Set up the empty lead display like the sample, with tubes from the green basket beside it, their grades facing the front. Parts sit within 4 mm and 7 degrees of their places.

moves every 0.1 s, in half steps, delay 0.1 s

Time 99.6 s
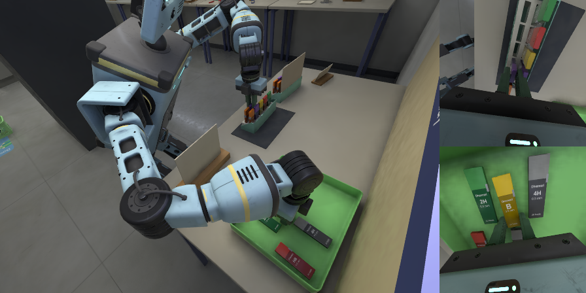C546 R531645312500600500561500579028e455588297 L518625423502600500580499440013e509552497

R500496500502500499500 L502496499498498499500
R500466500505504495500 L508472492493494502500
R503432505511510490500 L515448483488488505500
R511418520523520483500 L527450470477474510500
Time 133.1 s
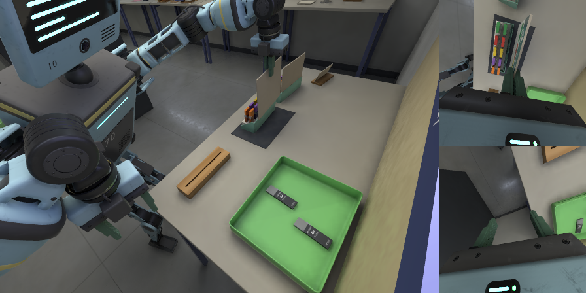C546 R446594293500600500575500566070e387569254 L534591423505600501580496441003e468552463

hold
hold
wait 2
L482506514499500498500
L465514524
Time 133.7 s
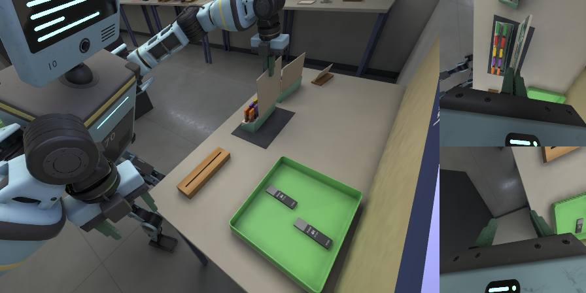C546 R446594293500600500575500566070e387569254 L533591423506600501580496441003e468552466

L472520521
L485522509
L496520501
L501514498
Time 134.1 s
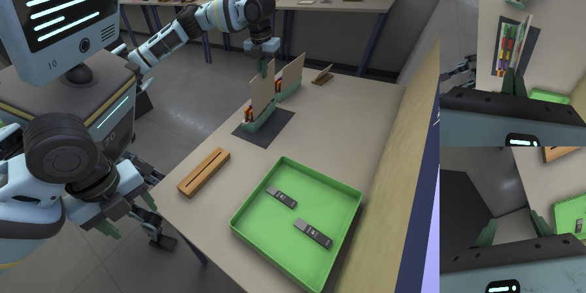C546 R446594293500600500575500566070e387569254 L529595426507600501580495441003e467553474

L503508497498500501500
L505506495
L507506498495500503500
L508508500495500505500
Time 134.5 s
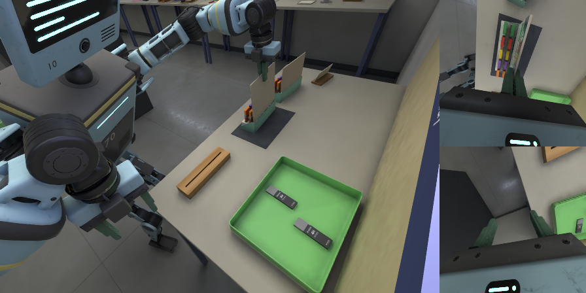C546 R446594293500600500575500566070e387569254 L530597426505600499580495441003e467555473

L508512502498500506500
L507518498503500505500
L505526497503500503500
L504536499503500503500e506510491
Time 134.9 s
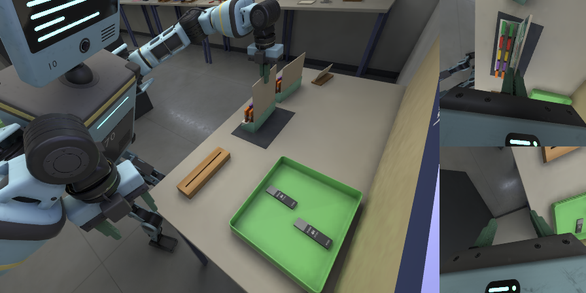C546 R446594293500600500575500566070e387569254 L531601425502600499581498441003e469557471

L504538499503500505500e505510489
L504534499
L502526499501500502500
L502516499501500502500
